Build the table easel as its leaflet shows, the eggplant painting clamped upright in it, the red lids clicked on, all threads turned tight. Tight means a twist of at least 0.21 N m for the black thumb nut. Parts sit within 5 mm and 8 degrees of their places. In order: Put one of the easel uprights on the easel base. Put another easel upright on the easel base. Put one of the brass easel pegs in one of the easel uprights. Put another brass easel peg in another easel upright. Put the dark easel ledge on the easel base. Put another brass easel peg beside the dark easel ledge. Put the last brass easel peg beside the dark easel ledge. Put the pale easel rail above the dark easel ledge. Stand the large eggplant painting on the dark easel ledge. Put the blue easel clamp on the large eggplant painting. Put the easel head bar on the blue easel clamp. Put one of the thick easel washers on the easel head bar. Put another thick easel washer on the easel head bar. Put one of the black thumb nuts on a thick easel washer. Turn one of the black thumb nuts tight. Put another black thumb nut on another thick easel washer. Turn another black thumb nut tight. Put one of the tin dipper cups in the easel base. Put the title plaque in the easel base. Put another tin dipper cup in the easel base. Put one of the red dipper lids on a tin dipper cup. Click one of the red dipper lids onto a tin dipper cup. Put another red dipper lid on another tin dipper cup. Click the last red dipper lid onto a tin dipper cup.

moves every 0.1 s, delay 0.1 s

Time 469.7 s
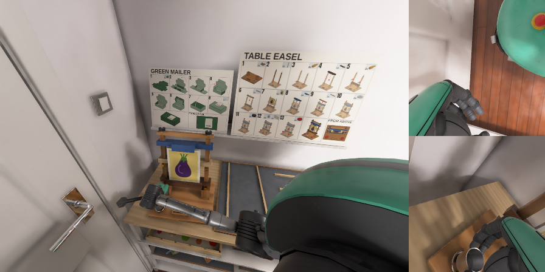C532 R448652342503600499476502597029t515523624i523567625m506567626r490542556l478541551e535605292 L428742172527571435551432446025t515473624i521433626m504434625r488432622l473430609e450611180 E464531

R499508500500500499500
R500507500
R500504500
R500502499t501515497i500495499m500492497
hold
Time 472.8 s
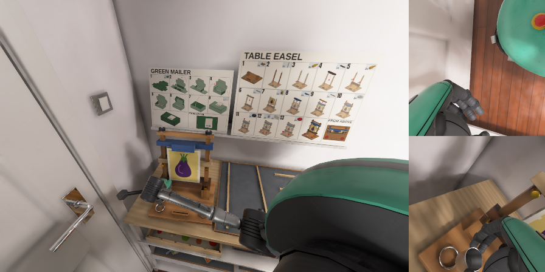C532 R456638340502600496482505598029t515526624i524570625m506570625r490541563l479540557e541605294 L428742172527571435551432446025t515473624i521433626m504434625r488432622l473430609e450611180 E464531

R551470497497506500500r500500497l501500498
R557477499497505500500l501501498
R561483502497505500500r500500497l500500498e550493495
R562487503497505500500l500500498e553489493
R563491503498504500500r500501497l500500498e553487488
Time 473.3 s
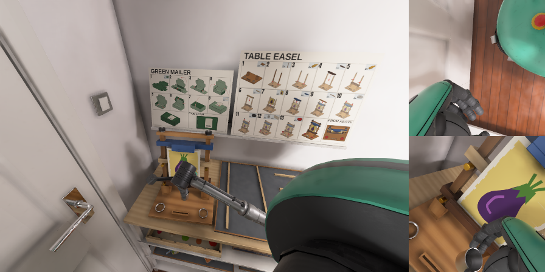C532 R486626340500600491492509599029t515525624i524569625m506569625r490540559l479540554e565602291 L428742172527571435551433446025t515473624i521433626m504434625r488432622l473430609e449611181 E464531

R563493504498504500500
R563494505499504500500
R563495505499503499500r499501499l500501499
R563497505499503499500
R563498505499503499500
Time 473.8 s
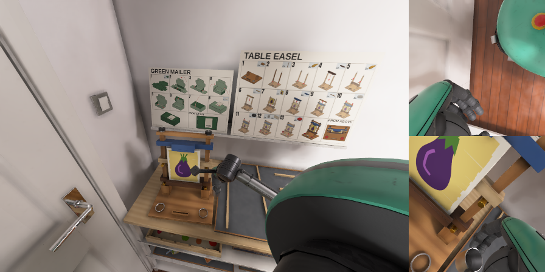C532 R520623342499599489498511599029t515525624i524569625m506569625r490542557l478541552e591592277 L428742172527571435551432446025t515473624i521433626m504434625r488432622l473430609e450611180 E464531

R563498506500503499500r500501499l500501499
R563498506500503499500
R563499506500503500500
R563500507500503500500
R563500507501503499500
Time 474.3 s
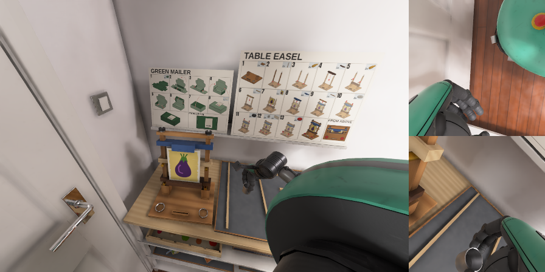C532 R555623346498599489503511599029t515525624i524569625m506569625r490543556l478542551e600585256 L428742172527571435551432446025t515473624i521433626m504434625r488432622l473430609e450611180 E464531

R563500507501503499500
R563501507501503499500e504490483
R562500507501503499500e503493488
R562500507501503499500e495505493
R562500507502503499500e495506497
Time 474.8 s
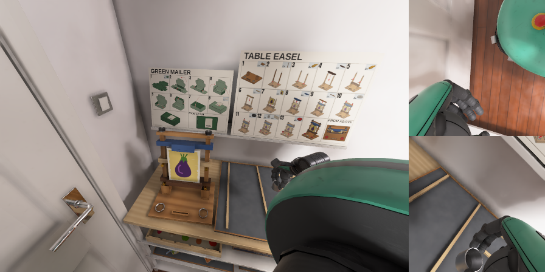C532 R589623350498600491509509599029t515525624i524569625m506569625r490543556l478542551e601583247 L428742172527571435551432446025t515473624i521433626m504434625r488432622l473430609e450611180 E464531

R562500506502503499500
R562500506502503499500
R562500507502503499500
R562499507502503499500
R561498507503503499500
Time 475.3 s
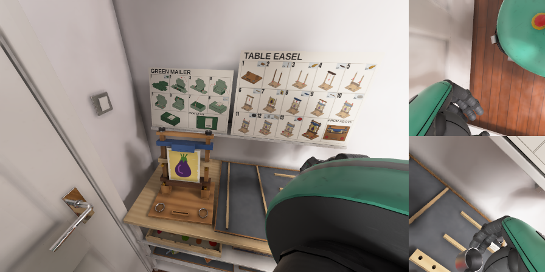C532 R623623353498600494514506599029t515525624i524569625m506569625r490543556l478542551e603581251 L428742172527571435551432446025t515473624i521433626m504434625r488432622l473430609e450611180 E464531

R558497507504502498500
R550498506503502498500
R540498504502502499500
R527498503502502499500
R516499502
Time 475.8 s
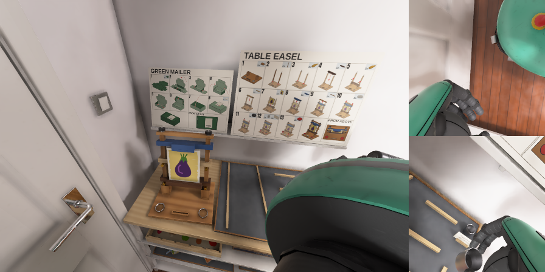C532 R648622356499600500518501598029t515525624i524569625m506569625r490543556l478542551e606578259 L428742172527571435551432446025t515473624i521433626m504434625r488432622l473430609e450611180 E464531

R507499501
hold
hold
hold
R500501500 L500500500
R500505500e498507502 L500504500e499504501
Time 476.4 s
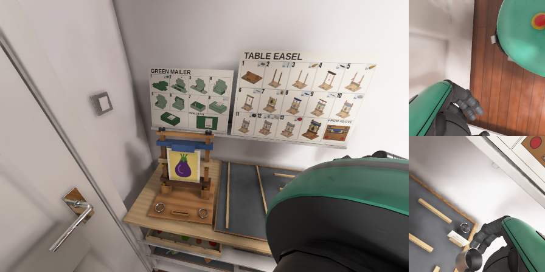C532 R650622356500600500518500598029t515525624i524569625m506569625r490543556l478542551e606577260 L428742172527571435551432446025t515473624i521433626m504434625r488432622l473430609e450611180 E464531

R500512500e495519504 L500512499e499512500
R500520500e493528505 L501521499e497520502
R500525500e493531506 L501526499e492524508
R500523500e494528505 L499524500e494523507
R499520501e495525504 L499521500e498521502
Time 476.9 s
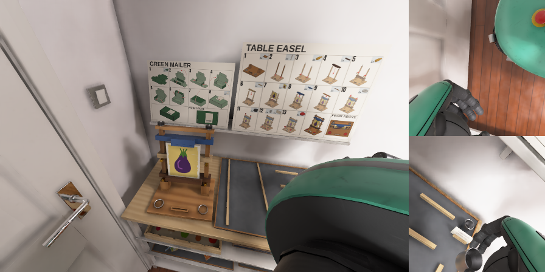C532 R651623355500600500518500598029t515525624i524569625m506569625r490543556l478542551e604582261 L430743170527571435551432446025t515473624i521433626m504434625r488432622l473430609e448612182 E464531

R500518500e496523504 L500519500500500500500e501520498
R500518499e496523504 L499519500e501520497
R500517500e495524504 L499518500e503520494
R500513501e496523505 L499514501e508518486
Re497514504 L499506502e507509488
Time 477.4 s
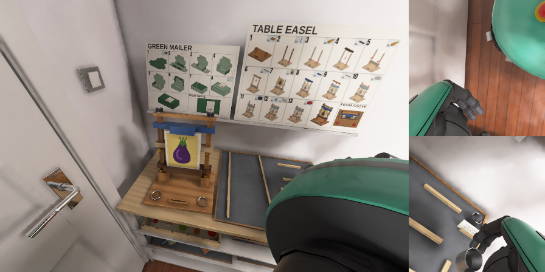C534 R653621352500600500518500598029t515525624i524569625m506569625r490543556l478542551e603583260 L432742167527571435550432447025t515473624i521433626m504434625r488432622l473430609e451610176 E464531

Le502502496
hold
hold
hold
R500501504t502514497
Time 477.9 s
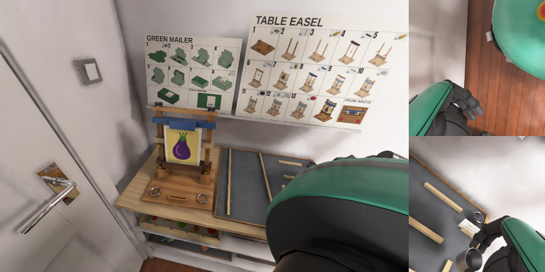C534 R654620351500600500518500598029t515525624i524569625m506569625r490543556l478542551e604582260 L432740167527571435551432446025t515473624i521433626m504434625r488432622l473430609e452609174 E464531

R501502509
R503503517
R504505525500499500500
R505506532
R506508536
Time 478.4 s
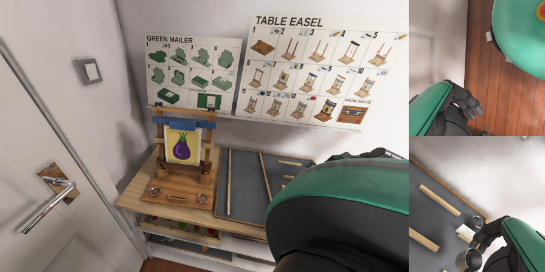C534 R655622360499600500517500598029t515525624i524569625m506569625r490543556l478542551e605579271 L432740167527571435550432446025t515473624i521433626m504434625r488432622l473430609e452609174 E464531

R505507534
R504505529
R503504520500501499500
R502502512
hold
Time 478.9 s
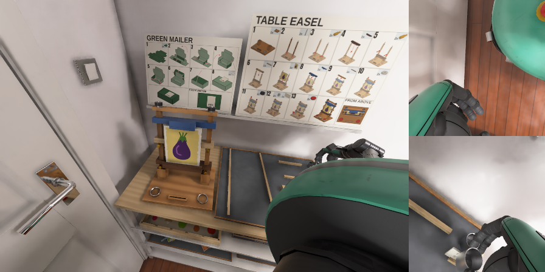C534 R657625375500600499518501598029t515525624i524569625m506569625r490543556l478542551e604572286 L432740167527571435550432446025t515473624i521433626m504434625r488432622l473430609e452609174 E464531

R500501501
hold
hold
hold
hold
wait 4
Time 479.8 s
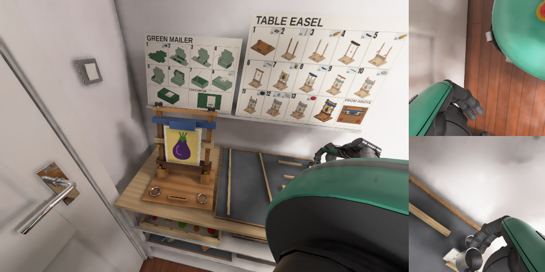C534 R658625375500600500518500598029t515525624i524569625m506569625r490543556l478542551e604572286 L432740167527571435550432446025t515473624i521433626m504434625r488432622l473430609e452609174 E464531

hold
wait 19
R496499499499500500500
R491498496498500500500
R482496493495501501500
R473494490493501502500
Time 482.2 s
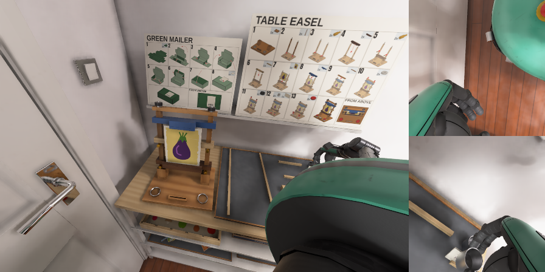C534 R653624374500600496519504598029t515525624i524569625m506569625r490543556l478542551e604574283 L432740167527571435550432446025t515473624i521433626m504434625r488432622l473430609e452609174 E464531

R464491488491501502500
R459491486489501502500
R461492487489501502500
R467494489491501502500
R477496492494501502500
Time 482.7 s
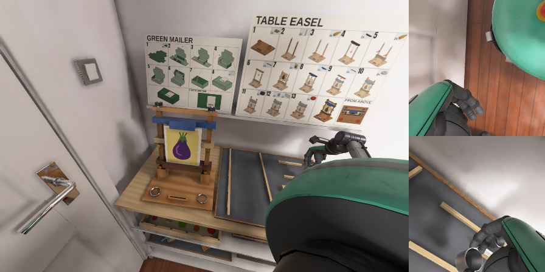C534 R634620366497598479520521596029t515525624i524569625m506569625r490543556l478542551e605577275 L432740167527571435550432446025t515473624i521433626m504434625r488432622l473430609e452609174 E464531

R487497495496501502500
R494499498498500501500t500513497m500495499
hold
hold
hold
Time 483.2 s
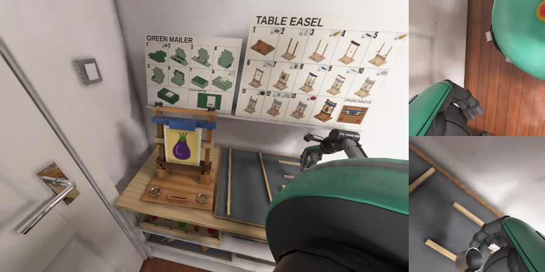C534 R630620365495597475520525595029t514525624i524569625m506569625r490543556l478542551e605577274 L432740167527571435550432446025t515473624i521433626m504434625r488432622l473430609e452609174 E464531

hold
R500499500 B496496500
B488489500
B481482501
B475477501
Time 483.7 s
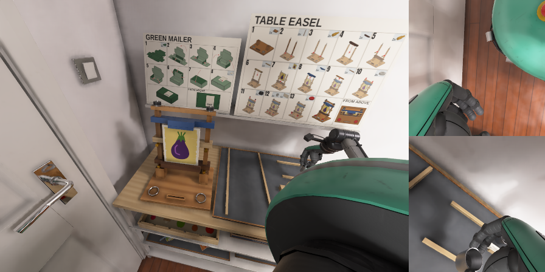C534 R631619365496597475520525595029t514525624i524569625m506569625r490543556l478542551e606577274 L433740166527571435550432447025t515473624i521433626m504434625r488432622l473430609e454609174 E464531

B472474501
Rt502513497m500494498 B472474501
B475477501
B480482501
B487488501
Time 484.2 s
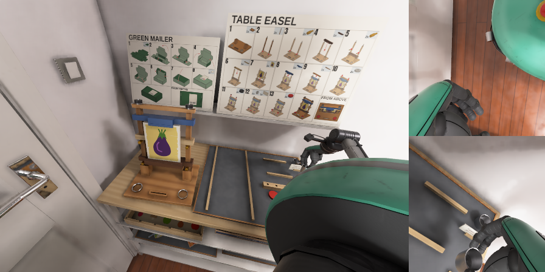C534 R630620365495597476520525595029t515525624i524569625m506569625r490543556l478542551e604577274 L431740167527571435551432446025t515473624i521433626m504434625r488432622l473430609e452609174 E464531

B494495500
hold
hold
hold
hold
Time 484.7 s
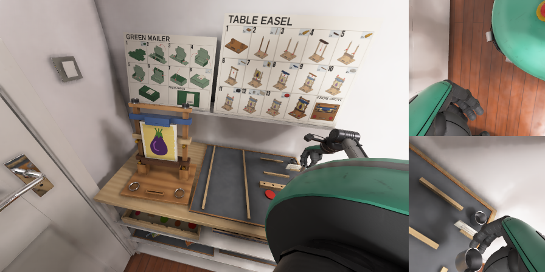C534 R630619365495597476520525595029t515525624i524569625m506569625r490543556l478542551e605577274 L432740167527571435550432446025t515473624i521433626m504434625r488432622l473430609e453609174 E464531

hold
R501503503
R501505506
R501507508
R502508509
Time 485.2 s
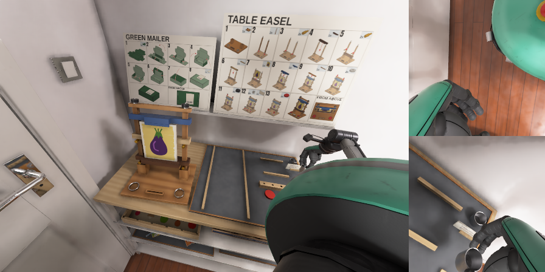C534 R631622367495597475520525595029t515525624i524569625m506569625r490543556l478542551e605577276 L432740167527571435550432446025t515473624i521433626m504434625r488432622l473430609e453609174 E464531

R503508508500500500500
R502507506499500500500
R501503504
hold
hold
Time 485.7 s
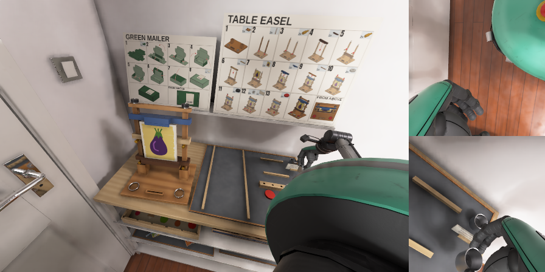C534 R632625370495597474520526594029t515525624i524569625m506569625r490543556l478542551e604576280 L432740167527571435550432446025t515473624i521433626m504434625r488432622l473430609e452609174 E464531

R500499498
R499498497
R495496494
R490495492500499500500
R480494490501497500500
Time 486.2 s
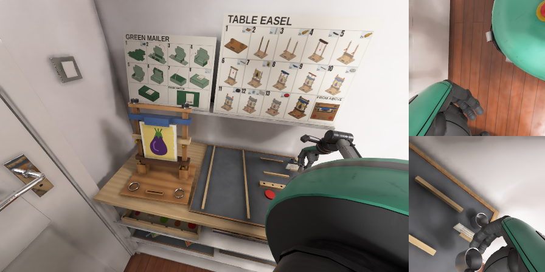C534 R629623368495597475520526595029t515525624i524569625m506569625r490543556l478542551e604577277 L432740167527571435550432446025t515473624i521433626m504434625r488432622l473430609e452609174 E464531

R470495490501495500500
R458496492501493501500
R448498493501492501500t503513497m499494498
R443499493501491500500
R440500493501490500500e496507488
